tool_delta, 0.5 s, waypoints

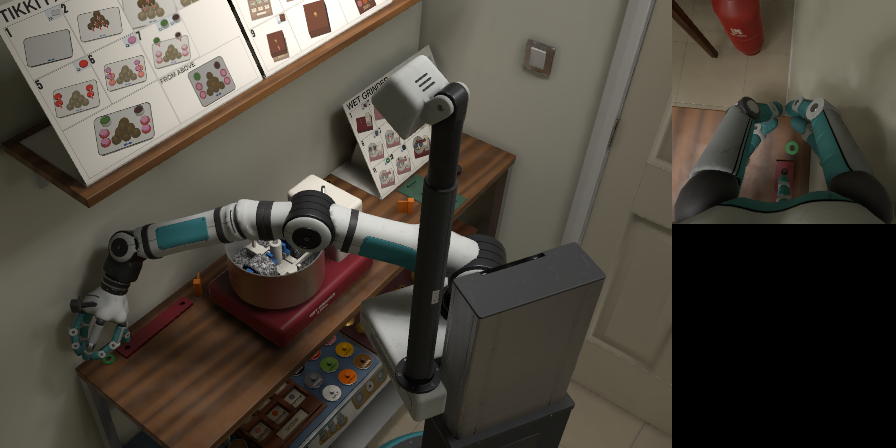R -536 1327 1037, -40 77 -50, -16 48 86, 84, tips 0 -16 147, 16 -5 147, 10 13 147, -69 95 129, -16 -5 146. Base. Camera 2286, 0 68 74, 100 0 0

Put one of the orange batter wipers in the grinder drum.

R495506510500500500499t500499500i501500501m500500500r500500500l501500501
